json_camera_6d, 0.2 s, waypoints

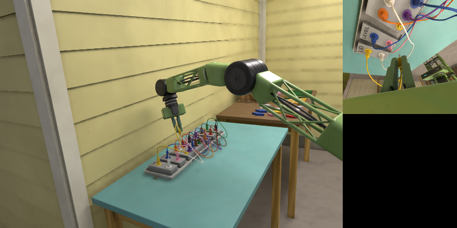R 42 95 1247, 27 96 -12, 94 -24 22, 11. Base. Camera 1400, -8 -96 -26
{"arm": {"position": [0.042, 0.095, 1.247], "rotation": [-0.185, 0.171, 0.968, 0.944, -0.242, 0.224], "gripper": 0.011}, "base": [0.000, 0.000, 0.000]}

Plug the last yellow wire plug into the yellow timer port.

{"arm": {"position": [0.041, 0.122, 1.282], "rotation": [-0.366, 0.208, 0.907, 0.898, -0.176, 0.403], "gripper": 0.000}, "base": [0.000, 0.000, 0.000]}
